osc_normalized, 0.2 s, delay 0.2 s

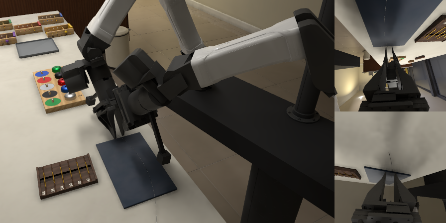R 379 -301 18, 4 66 -75, -100 3 -2, 22. L 383 -221 89, -1 -79 -62, 100 -4 4, 26. Camera 702 325 545, -52 -65 -55, -78 63 0

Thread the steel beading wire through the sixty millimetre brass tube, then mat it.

[-0.028, -0.008, 0.004, -0.003, 0.035, -0.003, 0.41, 0.000, 0.000, 0.000, 0.000, 0.000, 0.000, 0.30]
